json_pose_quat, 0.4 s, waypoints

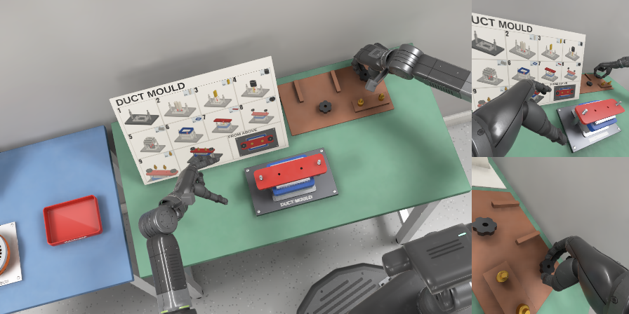R 587 -365 27, 0 0 -100, 100 10 0, 26, tips 15 25 124, 24 66 125, 6 65 125, -10 40 64, -21 39 57. L 531 163 142, -26 -69 -67, -94 34 0, 96, tips 15 11 123, 24 -102 125, 6 -105 125, -10 -40 66, -21 -39 59. Base. Camera 27 275 1641, 33 -12 -94, -56 -82 -10
{"right": {"position": [0.587, -0.365, 0.027], "rotation": [0.001, -0.673, -0.740, -0.001], "gripper": 0.026, "thumb": [0.015, 0.025, 0.124], "index": [0.024, 0.066, 0.125], "middle": [0.006, 0.065, 0.125], "ring": [-0.010, 0.040, 0.064], "little": [-0.021, 0.039, 0.057]}, "left": {"position": [0.531, 0.163, 0.142], "rotation": [0.333, 0.524, -0.749, 0.231], "gripper": 0.096, "thumb": [0.015, 0.011, 0.123], "index": [0.024, -0.102, 0.125], "middle": [0.006, -0.105, 0.125], "ring": [-0.010, -0.040, 0.066], "little": [-0.021, -0.039, 0.059]}, "base": [0.000, 0.000, 0.000]}

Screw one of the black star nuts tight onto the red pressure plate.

{"right": {"position": [0.587, -0.365, 0.033], "gripper": 0.011, "thumb": [0.017, 0.042, 0.120], "index": [0.023, 0.059, 0.123], "middle": [0.005, 0.056, 0.122], "ring": [-0.010, 0.040, 0.059], "little": [-0.020, 0.040, 0.054]}, "left": {"rotation": [0.333, 0.524, -0.749, 0.232], "thumb": [0.015, 0.010, 0.124], "index": [0.023, -0.104, 0.125], "little": [-0.021, -0.039, 0.060]}}
